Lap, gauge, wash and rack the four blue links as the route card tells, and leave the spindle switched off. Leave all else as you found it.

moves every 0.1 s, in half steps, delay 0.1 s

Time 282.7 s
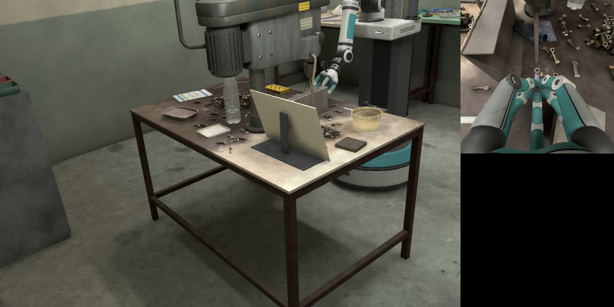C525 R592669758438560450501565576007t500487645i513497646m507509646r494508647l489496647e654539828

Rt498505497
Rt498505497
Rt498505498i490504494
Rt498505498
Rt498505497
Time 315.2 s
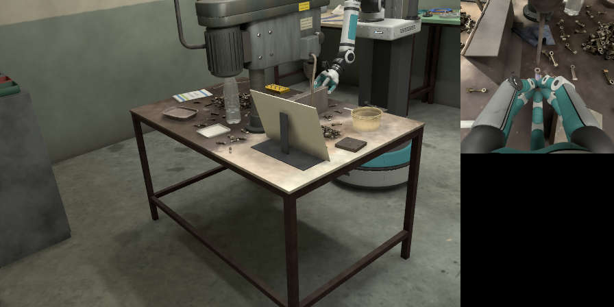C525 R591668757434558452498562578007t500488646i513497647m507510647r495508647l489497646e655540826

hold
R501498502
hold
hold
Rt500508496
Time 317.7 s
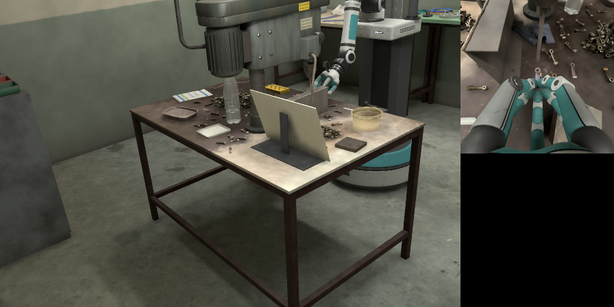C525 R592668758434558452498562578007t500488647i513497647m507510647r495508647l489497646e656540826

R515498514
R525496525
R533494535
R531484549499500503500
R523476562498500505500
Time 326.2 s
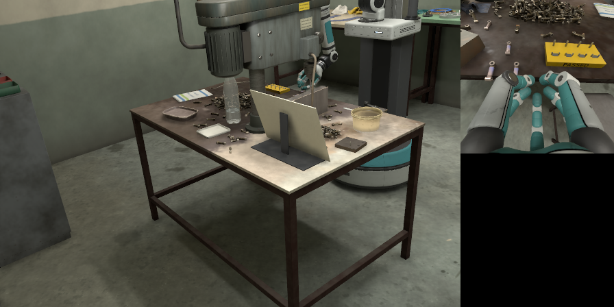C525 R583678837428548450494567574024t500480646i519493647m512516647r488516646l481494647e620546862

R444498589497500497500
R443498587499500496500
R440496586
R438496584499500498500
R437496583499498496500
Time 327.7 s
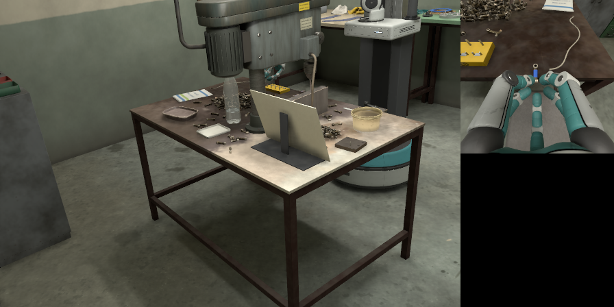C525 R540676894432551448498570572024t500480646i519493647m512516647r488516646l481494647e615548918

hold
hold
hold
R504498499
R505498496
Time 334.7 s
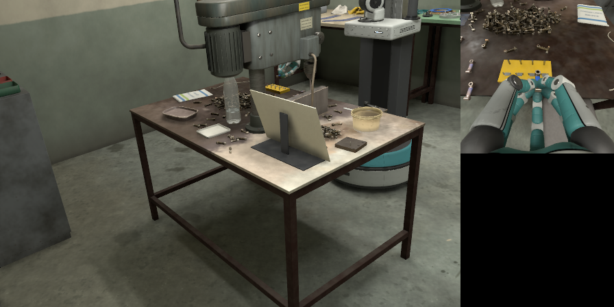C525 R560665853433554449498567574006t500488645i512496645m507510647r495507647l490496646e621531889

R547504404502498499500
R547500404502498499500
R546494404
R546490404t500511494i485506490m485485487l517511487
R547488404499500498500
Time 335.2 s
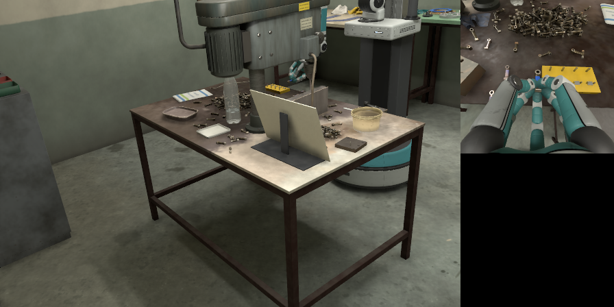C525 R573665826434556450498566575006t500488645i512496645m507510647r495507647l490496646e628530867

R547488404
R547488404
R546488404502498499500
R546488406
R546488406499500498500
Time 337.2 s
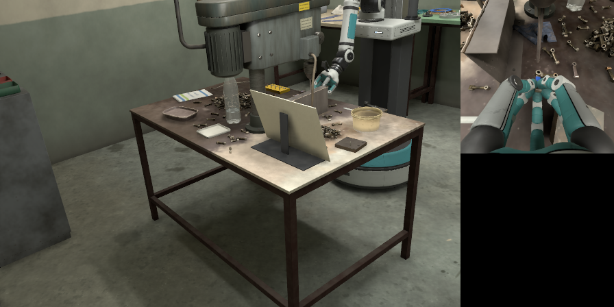C525 R592668757436560451500563578006t500488646i512497645m506510646r495507647l490496646e655539827

hold
R499498504i487505492l516514487
hold
R499496504
hold
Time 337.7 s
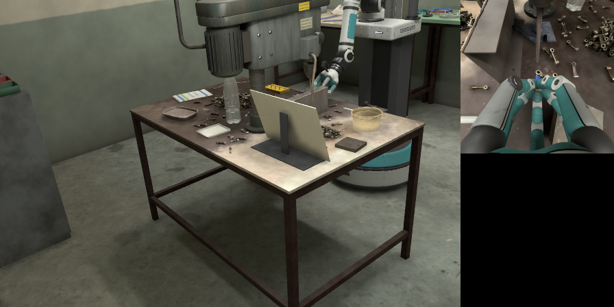C525 R592668758436560451500563578006t500488646i512497645m506510647r495507647l490497646e655539827

hold
Rm488482486r512480483
hold
hold
hold
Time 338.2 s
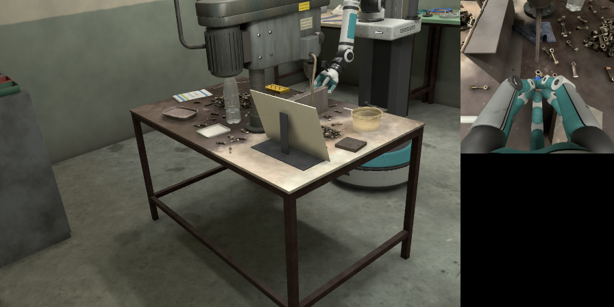C525 R592668758436560451500563578006t500488646i512496645m507510646r495507646l490497646e655539827

hold
hold
hold
hold
hold
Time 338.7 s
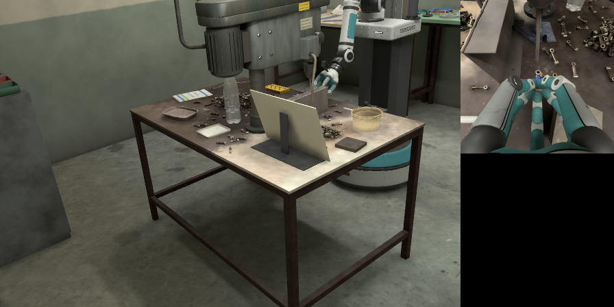C525 R592668758436560451500563578006t500488646i512496645m507510646r495507646l490497646e655539827

hold
hold
hold
hold
hold
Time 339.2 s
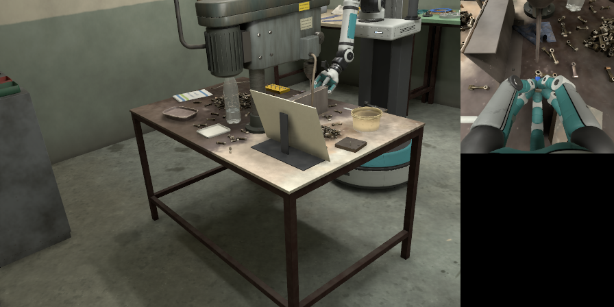C525 R592668758436560451500563578006t500488646i512496645m507510646r495507646l490497646e655539827

hold
hold
hold
hold
hold
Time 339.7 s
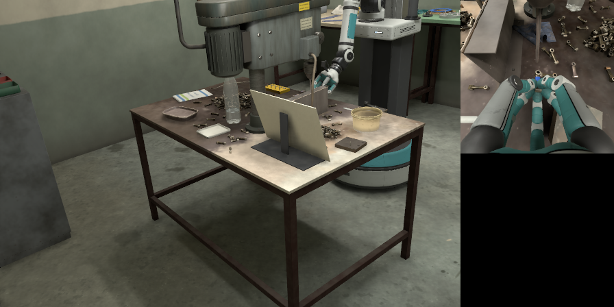C525 R592668758436560451500563578006t500488646i512496645m507510646r495507646l490497646e655539827

hold
hold
R497500499499498509500t500509495i488505493m487482486l517513487
R494500494501496521500
R490502491502496531500
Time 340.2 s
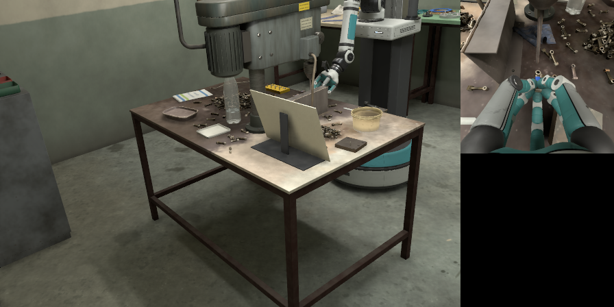C525 R591668757434556450496563577006t500488646i512496645m507510646r495507646l490497646e655540827

R490502491501496535500
R494498494503498527500
R496490499500498513500
R498484501499498504500
R499484503
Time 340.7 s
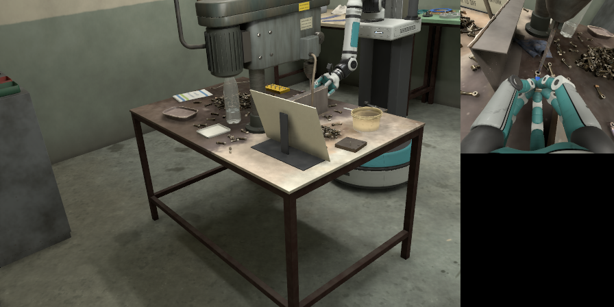C525 R589668755425542449481559578005t500488646i512496646m507510646r496507646l490497646e655547823

R501484502
R501484502
R501488502t500511494i487506492m487483486r510481485l519506487
R501490502
Ri486507491
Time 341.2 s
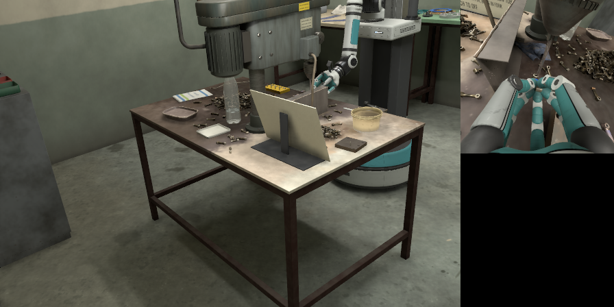C525 R589664755425542449480559578003t500487646i512496646m504509645r497505645l493496645e656545824

Rt500509494i488505492m492486490r507488491l514507490
Rt500508495i491504494m495488492r506491493l511506492
Rt500509495i492504495m495489493l511506493
Ri491504495
hold
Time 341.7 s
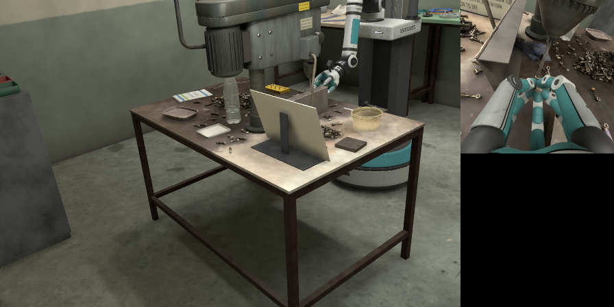C525 R589664755425542449480559578003t500487646i512496646m504508645r497506645l492496645e656544824

Rm496488493
hold
Ri490504494
hold
Rm496488493
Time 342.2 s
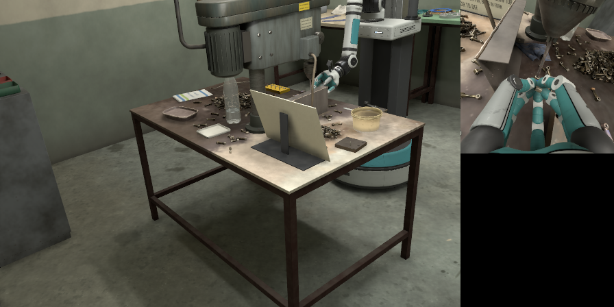C525 R589664755425542449480559578003t500487646i512496646m504508645r498506645l492496645e656544824

R501502504
R501506504
R499512503
R501516502m497488493
R506518506t500510494i489505493r506489492l512505492
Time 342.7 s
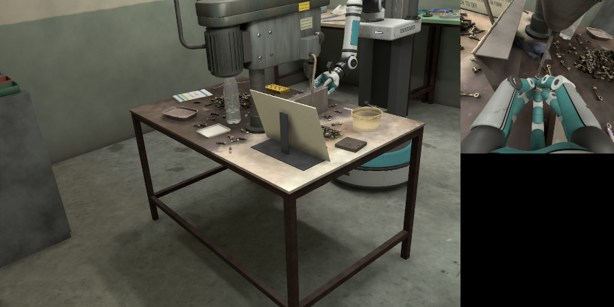C525 R589666755425542449480559578003t500487646i512496646m504508645r498506645l492496645e656546823

R510512511m496487493
R513508513i488505493
R510504511i488505492m496487492r506488492l513506491
R506500506t500511494m496486492
Ri487505492r507488491
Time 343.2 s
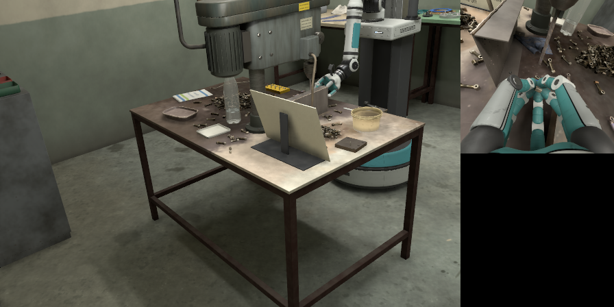C525 R591669757425542449480559578003t500487646i512496646m504508645r498506645l493496645e656548822

Rr507487491l514506491
Rt500512493m496485491r507487490l514506490
Ri486505491
Rl514507490
Rr507486490
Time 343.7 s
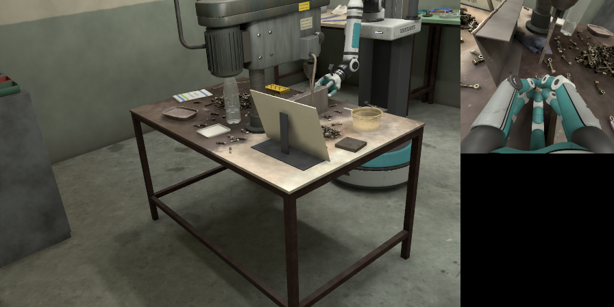C525 R592669757425542449480559578003t500487646i512496646m505508645r498506645l494496645e656548822

Rt500512493i485506491l514507490
Ri485506490m495484490r508486489l515507489
Rt500513492i484506490
Rr508485489
hold
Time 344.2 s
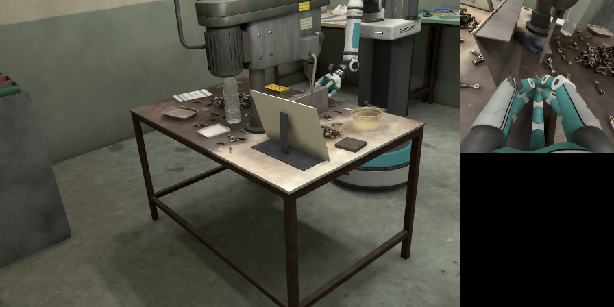C525 R592669757425542449480559578003t500488646i512496646m505508645r498506645l494496645e656548822

hold
hold
hold
hold
hold
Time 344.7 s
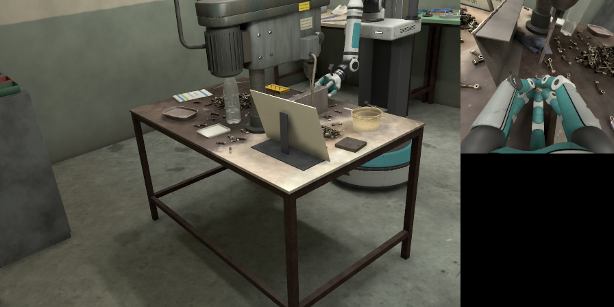C525 R592669757425542449480559578002t500488646i512496646m505507645r498506645l494496645e656548822

hold
hold
hold
Rt500514492m496484491
hold
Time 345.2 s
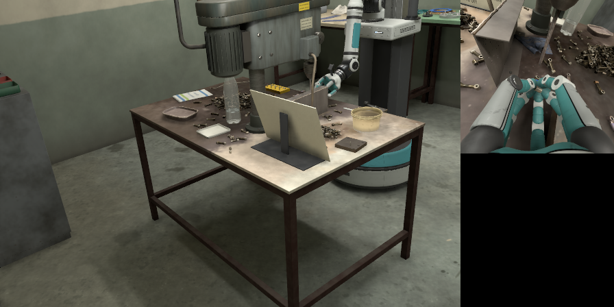C525 R592669757425542449480559578002t500488646i512496646m505507645r498506645l494496645e656548822

hold
hold
hold
hold
hold
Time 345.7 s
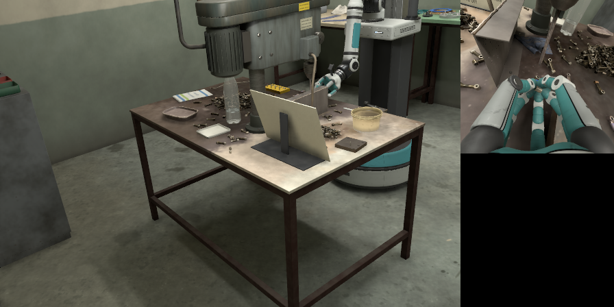C525 R592669757425542449480559578002t500488646i512496646m505507646r499506645l494496645e656548822

hold
hold
Rt500514491i483505489
hold
hold
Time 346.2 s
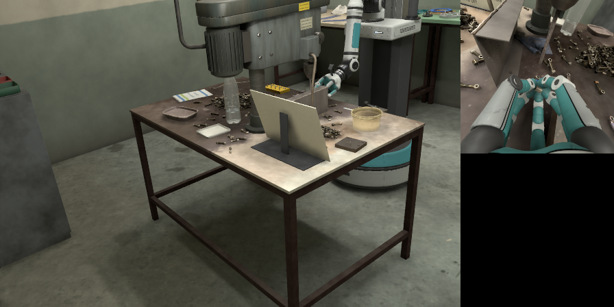C525 R592669757425542449480559578002t500488646i512496646m505507646r499506645l494496645e656548822

hold
hold
hold
hold
hold
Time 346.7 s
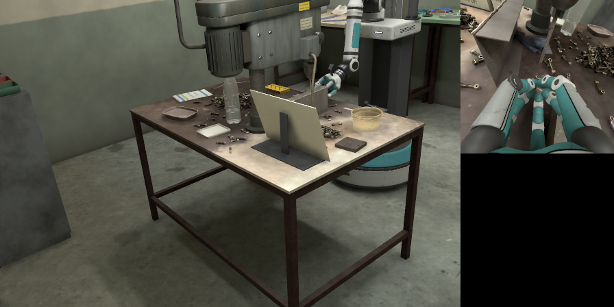C525 R592669757425542449480559578002t500488646i512496645m505507646r499506645l494496645e656548822

hold
Rt500515490m497485491
hold
hold
hold
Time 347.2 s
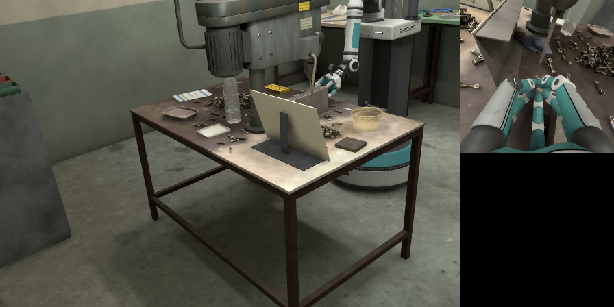C525 R592669757425542449480559578002t500488646i512496645m506507646r499506645l494496645e656548822

hold
hold
hold
hold
hold
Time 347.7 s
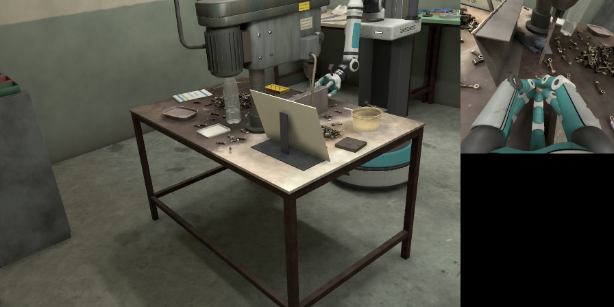C525 R592669757425542449480559578002t500488645i512496645m506507646r499506645l494496645e656548822

hold
hold
hold
hold
Ri484505490m497486492r508485488l515507489
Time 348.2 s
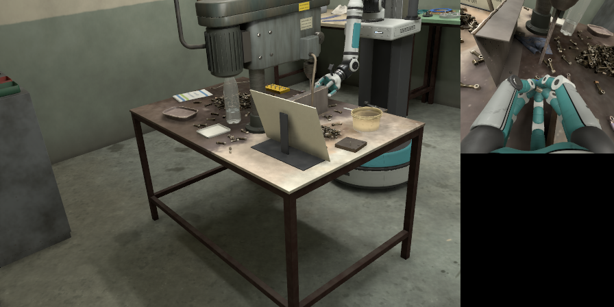C525 R592669757425542449480559578002t500488645i512496645m506507646r499506645l494496645e656548822

hold
hold
hold
hold
hold
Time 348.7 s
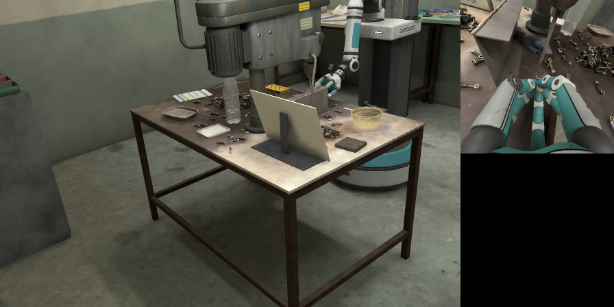C525 R592669757425542449480559578003t500488645i512496646m506507646r499506645l494496645e656548822

hold
Rt501515490i484504490r509484487
hold
hold
hold
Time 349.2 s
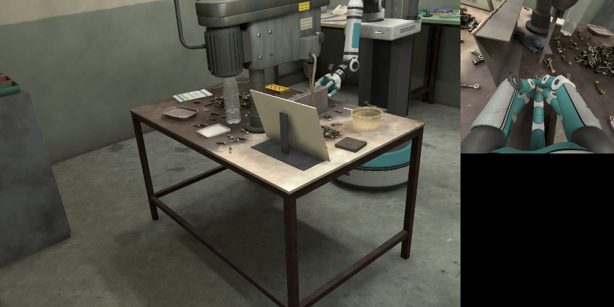C525 R592669757425542449480559578003t500488645i512496646m506507646r499506645l494496644e656548822

hold
hold
Rt501515490m496487492
hold
hold
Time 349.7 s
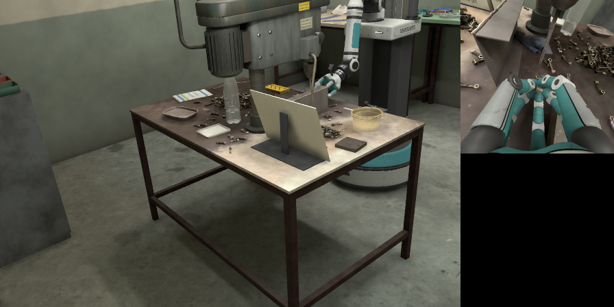C525 R592669757425542449480559578003t500488645i512496646m506508646r499506645l494496644e656548822

hold
hold
Rt501515491i484504491r510484486
Rt501515491
Rt501515491
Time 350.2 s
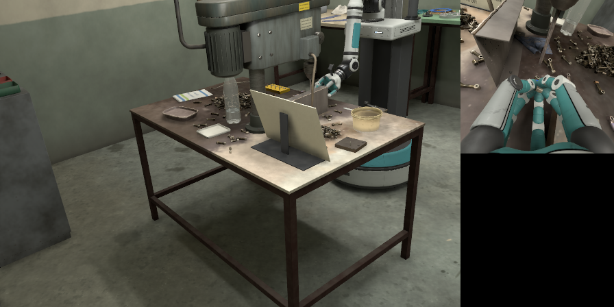C525 R592669757425542449480559578003t500488645i512496646m506508646r499506645l494496644e656548822

Rt501515490i483505489m495488493
Rt501515490
Rt501515490r510483486
Rt501514491i485504491
Rt501514490r510483485
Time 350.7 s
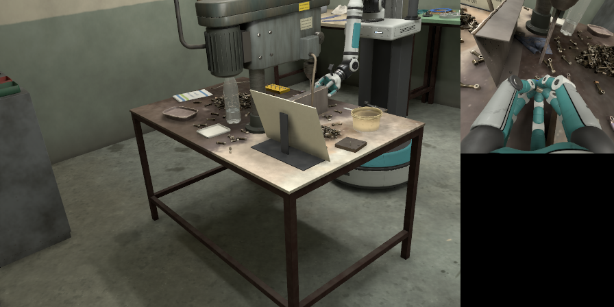C525 R592669757425542449480559578003t500489645i512496646m506508646r499507645l494497644e656548822

Rt501514490
Rt501514490i484504490
Rt502514491
Rt501515490i483505490m494488492r507485489
Rt501515490i484505490
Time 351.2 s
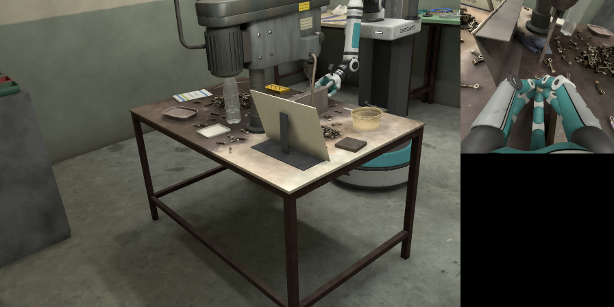C525 R592669757425542449480559578003t500488645i512496646m506508646r499507645l494497644e656548822

Rt501515490
Rt502515490
Rt502515490i483505489
Rt502515490
Rt502515490i484504490
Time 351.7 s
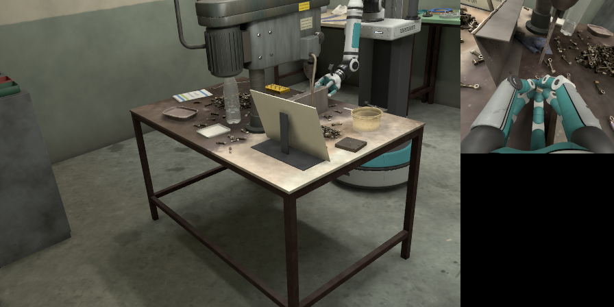C525 R592669757425542449480559578003t500489645i512497645m506508646r499507645l494497644e656548822

Rt502515490r507484489
Rt502515490
Rt502515490
Rt502515490m493487491
Rt502515490
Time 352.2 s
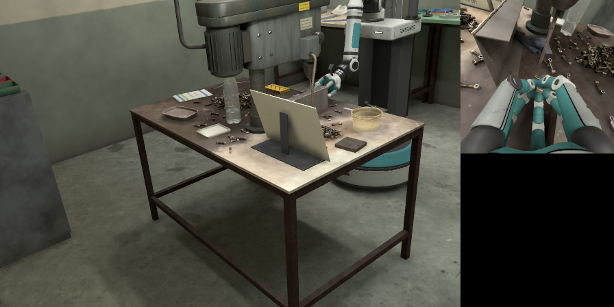C525 R592669757425542449480559578003t500489645i512497645m506508646r499507645l494497644e656548822

Rt502515490
Rt502515490
Rt502515490i483505489
Rt502515490
R501498504t502515490i484504490
